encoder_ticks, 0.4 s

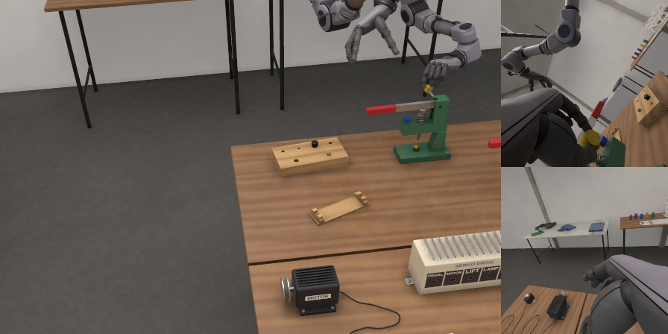R joints 60 0 81 136 103 -82, 722 -307 555, 69 -13 -71, -27 -96 -9, 96, tips 15 -12 123, 26 105 124, 5 106 125, -16 106 122, -40 102 103. L joints 7 10 95 86 -75 -94, 490 97 221, 39 -60 -70, 5 77 -64, 7, tips 15 -32 123, 22 -64 125, 5 -45 63, -12 -43 56, -28 -41 51. Torso joints 628. Base. Camera 1950 -1148 1330, -73 28 -62, 38 92 -4
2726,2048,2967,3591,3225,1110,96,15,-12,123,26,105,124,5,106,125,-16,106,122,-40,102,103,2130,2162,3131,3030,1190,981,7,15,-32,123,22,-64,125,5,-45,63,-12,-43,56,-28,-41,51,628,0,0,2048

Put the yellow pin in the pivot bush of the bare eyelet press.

2726,2048,2967,3591,3225,1110,96,15,-12,123,26,105,124,5,106,125,-16,106,122,-40,102,103,2156,2155,3105,3018,1172,994,0,24,-69,104,19,-21,98,5,-45,63,-12,-43,56,-28,-41,51,628,0,0,2048
